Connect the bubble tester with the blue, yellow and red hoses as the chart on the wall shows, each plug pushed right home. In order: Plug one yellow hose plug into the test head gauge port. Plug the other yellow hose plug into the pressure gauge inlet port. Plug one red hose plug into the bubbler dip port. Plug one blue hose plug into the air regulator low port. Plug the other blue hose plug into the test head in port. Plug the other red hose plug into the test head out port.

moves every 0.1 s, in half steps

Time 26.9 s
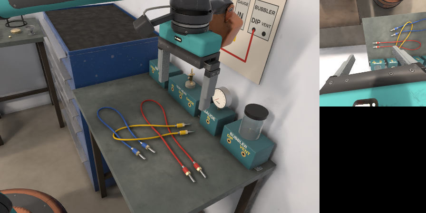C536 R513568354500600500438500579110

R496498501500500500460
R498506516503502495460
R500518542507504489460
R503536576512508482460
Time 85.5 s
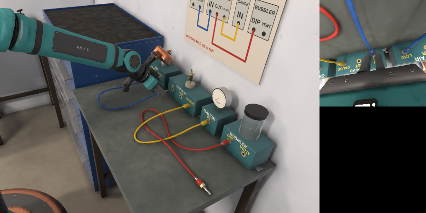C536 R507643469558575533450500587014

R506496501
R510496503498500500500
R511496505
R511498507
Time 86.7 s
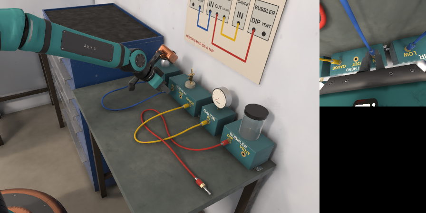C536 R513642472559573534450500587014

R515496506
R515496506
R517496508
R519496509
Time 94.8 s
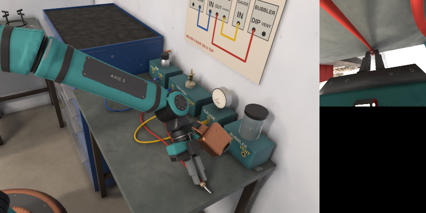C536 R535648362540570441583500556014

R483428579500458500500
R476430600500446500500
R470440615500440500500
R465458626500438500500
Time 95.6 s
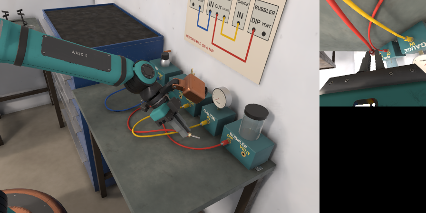C536 R525634398567569474535501594014

R457502637502436500500
R455504638502436500500
R454508636502434500500
R452510634502434500500
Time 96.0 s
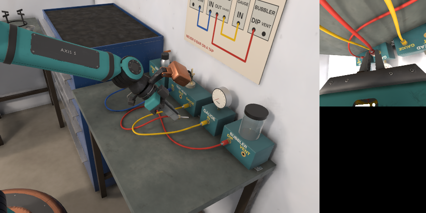C536 R518635421572569500499501600014

R454512636504436499500
R462516633504438501500
R474520629502442502500
R495524612502452500500
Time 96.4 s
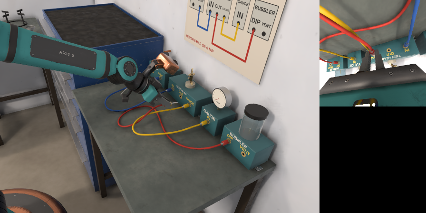C536 R512637443567570526464501593014

R516526587502468500500
R526524557502482500500
R520514529
hold
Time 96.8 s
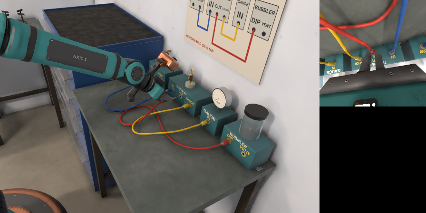C536 R515642455563569535451500587014

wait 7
R500498498
hold
hold
hold
hold
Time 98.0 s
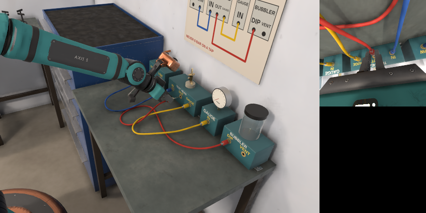C536 R515642455563569536450500587014

R502498500500500502500
R506498501499500504500
R511498505
R513498506
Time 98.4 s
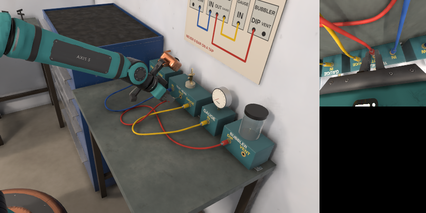C536 R516642456561571535450500587014

R511498507
R511496505
R511496505500500500500
R515498506
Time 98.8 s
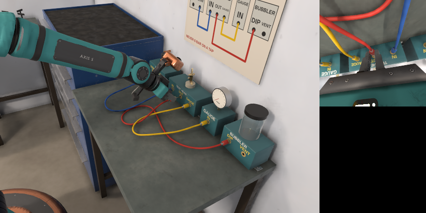C536 R518642457561571535450500587014

R513498506
R513496506
R513496506
R515496508
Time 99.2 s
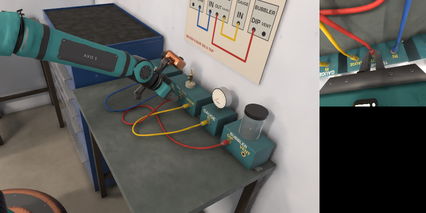C536 R520642458561571535450500587014

R515498508
R513496506
R517496508
R519496509
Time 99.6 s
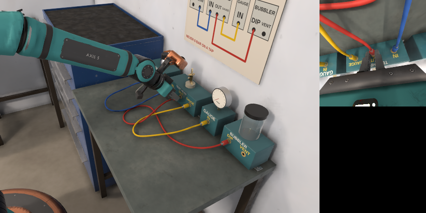C536 R521642459560572535450500587014

R522498511
R519498509
R515498508
hold
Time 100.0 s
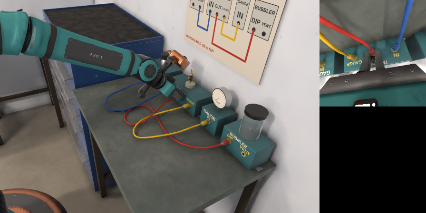C536 R523642460560572535450500587014

hold
R502498500
R495498497
R495498495
hold
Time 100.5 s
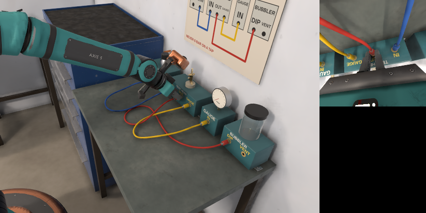C536 R523642460561571535450500587014

hold
R498496498
hold
hold
hold
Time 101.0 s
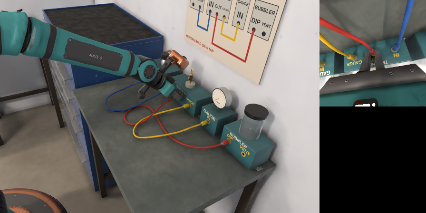C536 R523642460561571535450500587014

hold
R498498498
hold
hold
R498498498500500500532
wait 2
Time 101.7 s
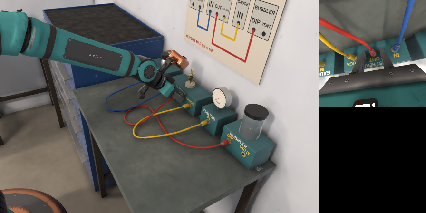C536 R523642460561571535450500587041

hold
hold
R491482495
R480460487
R464430477
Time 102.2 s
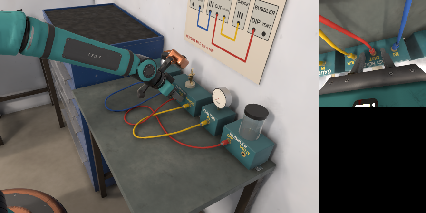C536 R522640459561571535450500587046

R449408471
R438398464
R430396461
R425400458
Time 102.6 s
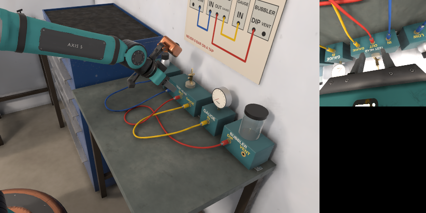C536 R513625454561571535450500587046

R423402456
R430414459
R441428466
R460452477
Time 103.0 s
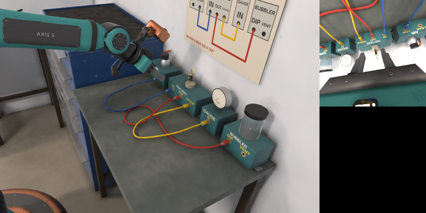C536 R502610447561571535450500587046

R478474487
hold
hold
hold
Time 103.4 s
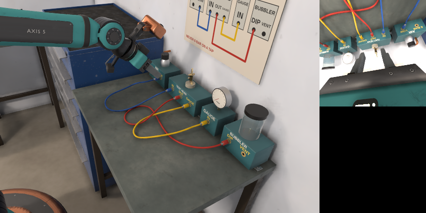C536 R499607445561571535450500587046

hold
hold
hold
hold
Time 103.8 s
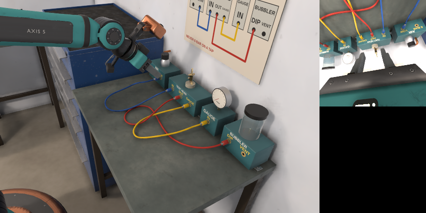C536 R499607445561571535450500587046

hold
hold
hold
hold
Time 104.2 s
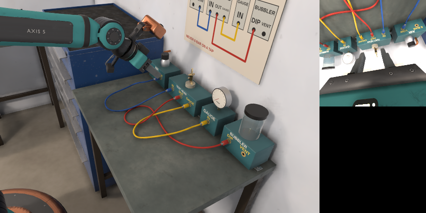C536 R499607445561571535450500587046

done
